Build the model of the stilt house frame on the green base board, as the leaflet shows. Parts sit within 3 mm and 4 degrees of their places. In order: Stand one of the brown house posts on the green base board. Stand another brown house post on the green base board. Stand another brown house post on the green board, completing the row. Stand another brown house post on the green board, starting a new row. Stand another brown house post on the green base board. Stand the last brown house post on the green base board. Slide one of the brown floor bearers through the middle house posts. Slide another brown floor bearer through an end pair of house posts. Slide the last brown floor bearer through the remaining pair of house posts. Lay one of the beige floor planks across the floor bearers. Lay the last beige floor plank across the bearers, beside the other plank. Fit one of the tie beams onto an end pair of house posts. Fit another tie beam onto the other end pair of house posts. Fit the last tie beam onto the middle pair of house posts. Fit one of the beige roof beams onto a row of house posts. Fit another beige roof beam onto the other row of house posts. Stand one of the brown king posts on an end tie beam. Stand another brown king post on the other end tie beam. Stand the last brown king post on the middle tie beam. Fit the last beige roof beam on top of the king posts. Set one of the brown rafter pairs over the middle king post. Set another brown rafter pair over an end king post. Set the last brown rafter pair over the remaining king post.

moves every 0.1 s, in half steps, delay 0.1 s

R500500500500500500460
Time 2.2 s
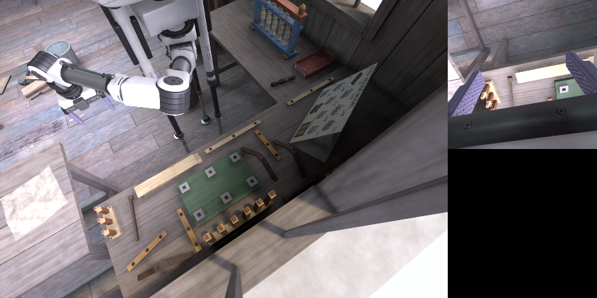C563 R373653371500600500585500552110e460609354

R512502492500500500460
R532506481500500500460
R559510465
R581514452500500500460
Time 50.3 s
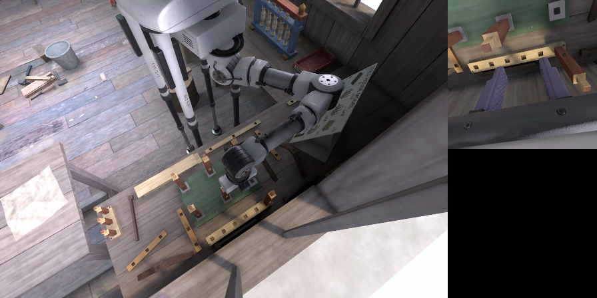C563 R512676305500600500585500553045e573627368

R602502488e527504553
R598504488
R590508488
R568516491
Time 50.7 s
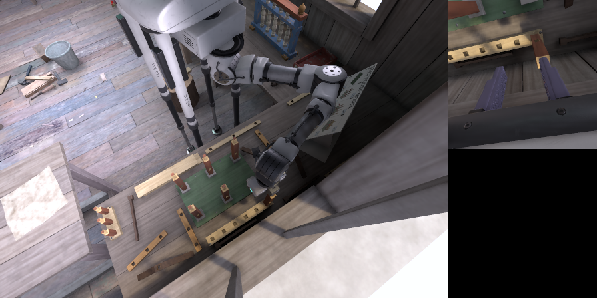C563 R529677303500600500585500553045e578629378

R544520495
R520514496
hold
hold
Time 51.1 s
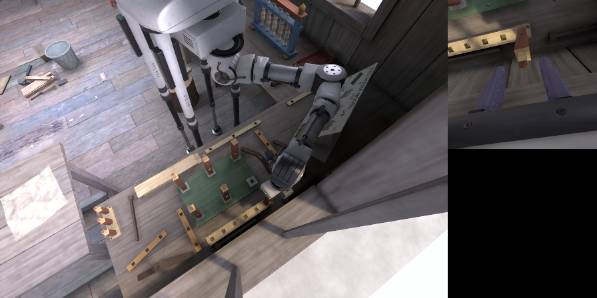C563 R535680302500600500585500553045e579631380

hold
R500522502
R502544502
R502562502e504528504
R502566500e502524502
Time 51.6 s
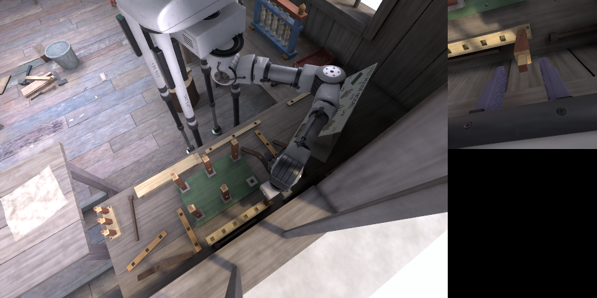C563 R536686302500600500585500553045e580635380

R500556502
R500540502
R500520500
hold
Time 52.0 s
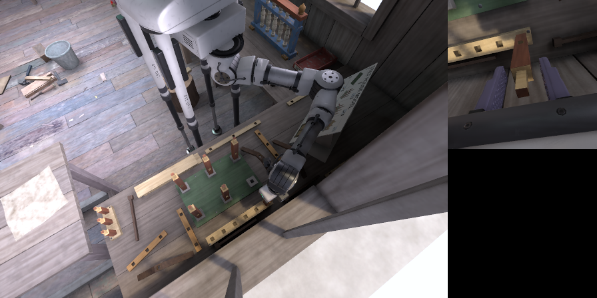C563 R535696302500600500585500553045e580639380

hold
R500498500500500500460
R500500500500500500460
R500500500500500500460
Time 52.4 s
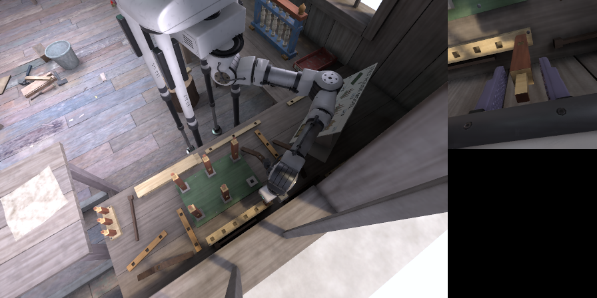C563 R535696302500600500585500553037e580639380

R500500500500500500463
hold
hold
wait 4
R500480500
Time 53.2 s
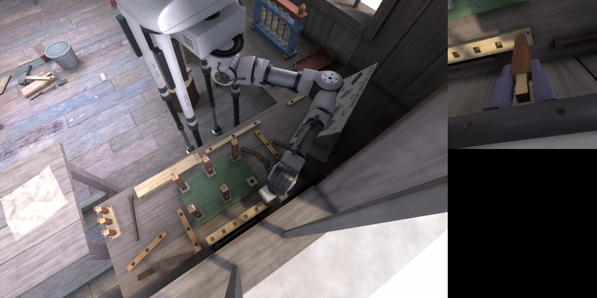C563 R535696302500600500585500553023e580639380

R498462504
R486454524
R471460545
R457468565e509482530
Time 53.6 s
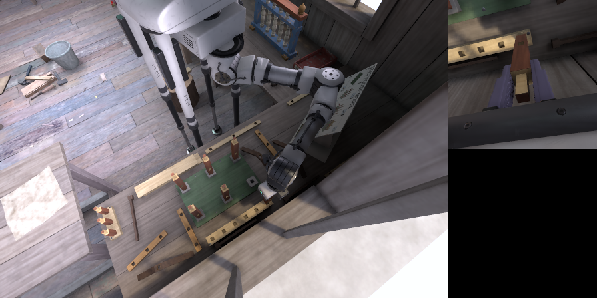C563 R533688307500600499585500553023e581635383

R453478575e511484536
R451486577e509490532
R455494571e508498526
R467506553502502502500e506502520
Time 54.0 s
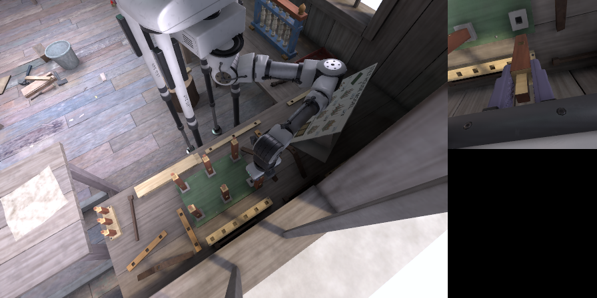C563 R523685322501600499585500553023e582633389

R481516532
R492514514
hold
hold
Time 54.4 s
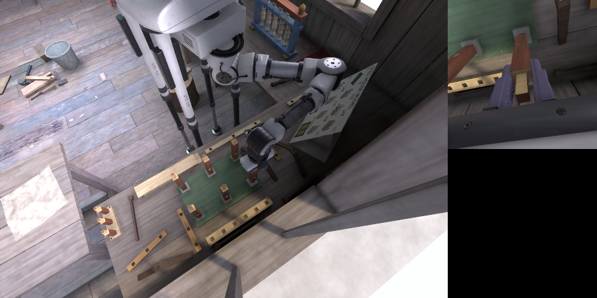C563 R520687326500600499585500552023e583634391

hold
R500502500
R502506500
R502510500
R502512500
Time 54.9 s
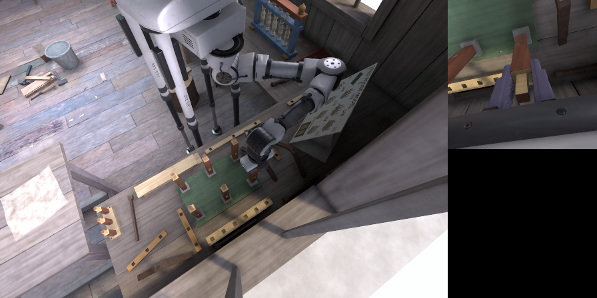C563 R521688326500600499585500552023e583635391

R500512500
R500512500
R500512500
R500512500
